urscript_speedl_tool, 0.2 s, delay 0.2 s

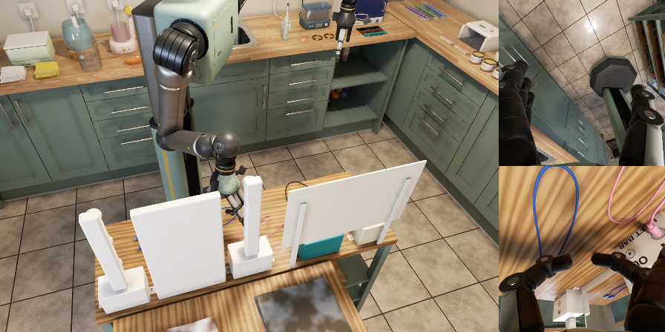R -73 908 731, -7 96 -26, 83 -9 -55, 22, tips 0 -21 129, 23 102 129, 0 19 131, -23 102 129. L 399 718 1490, 0 100 0, -30 0 -95, 126, tips 0 76 145, 23 -74 147, 0 -74 147, -23 -74 147. Base. Camera 994, 1 70 72, 100 -1 0

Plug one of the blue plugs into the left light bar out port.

speedl(in_tool([-0.183, -0.150, 0.052, 0.19, -0.02, 0.53]), a=5) # right
rq_move(211) # right
set_thumb([0.000, 0.000, 0.000]) # right
set_index([0.000, 0.000, 0.000]) # right
set_middle([0.000, 0.000, 0.000]) # right
set_ring([0.000, 0.000, 0.000]) # right
speedl(in_tool([0.002, -0.001, 0.001, 0.00, 0.00, 0.00]), a=5) # left
rq_move(0) # left
set_thumb([0.000, 0.000, 0.000]) # left
set_index([0.000, 0.000, 0.000]) # left
set_middle([0.000, 0.000, 0.000]) # left
set_ring([0.000, 0.000, 0.000]) # left
set_base([0.000, 0.000, 0.00])
